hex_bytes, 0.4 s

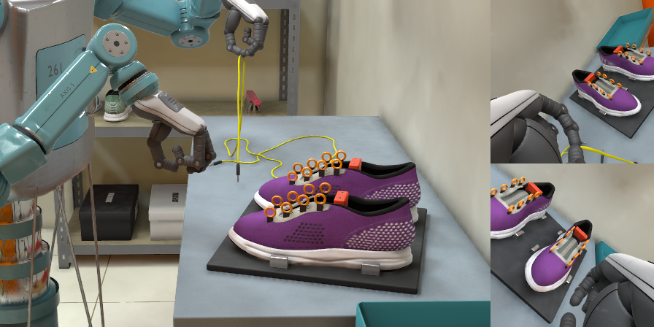R -96 414 1215, 0 100 0, 97 0 -25, 4, tips 18 33 106, 18 61 108, 6 43 74. L -1 306 1627, -11 98 -17, -86 -1 51, 0, tips 19 -38 107, 22 -50 108, 7 -45 63. Base. Camera 555, 0 31 95, 100 -1 0

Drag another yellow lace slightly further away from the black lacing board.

800800800800800800F4D80080080080080080080080080083A7D887380180585AFFF80080D8027F57F3802800800800800800800
